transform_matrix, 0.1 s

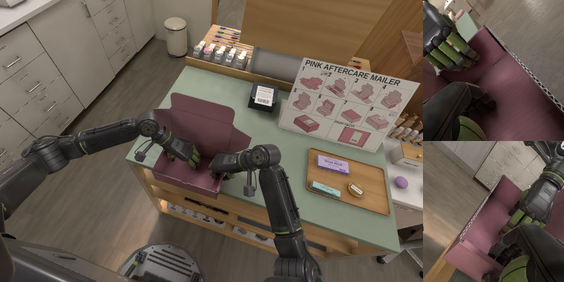R 448 -140 902, 2 0 -100, -2 100 0, 13, tips 15 34 124, 22 61 125, 5 62 124, -12 61 121, -27 60 109. L 469 17 867, 8 0 -100, 0 100 0, 72, tips 15 -3 124, 21 -91 125, 4 -91 125, -13 -92 122, -27 -93 108. Base. Camera 146 -167 1580, 54 13 -83, 32 -95 5
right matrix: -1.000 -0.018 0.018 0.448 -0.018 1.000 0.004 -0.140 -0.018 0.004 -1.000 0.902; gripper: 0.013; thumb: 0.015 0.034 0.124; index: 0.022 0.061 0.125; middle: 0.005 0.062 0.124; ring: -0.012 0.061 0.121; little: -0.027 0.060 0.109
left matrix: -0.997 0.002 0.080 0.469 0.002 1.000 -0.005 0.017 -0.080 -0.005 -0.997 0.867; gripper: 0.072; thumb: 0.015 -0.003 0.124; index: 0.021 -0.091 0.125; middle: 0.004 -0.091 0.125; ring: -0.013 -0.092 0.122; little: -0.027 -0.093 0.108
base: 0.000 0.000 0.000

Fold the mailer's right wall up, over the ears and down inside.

right matrix: -1.000 -0.016 0.018 0.448 -0.016 1.000 0.003 -0.140 -0.018 0.003 -1.000 0.905; gripper: 0.000; thumb: 0.019 0.067 0.108; index: 0.020 0.042 0.117; middle: 0.005 0.053 0.120; ring: -0.012 0.056 0.119; little: -0.027 0.061 0.109
left matrix: -0.997 0.002 0.075 0.467 0.006 0.999 0.048 0.024 -0.075 0.048 -0.996 0.850; gripper: 0.057; thumb: 0.015 -0.004 0.124; index: 0.022 -0.081 0.126; middle: 0.004 -0.091 0.126
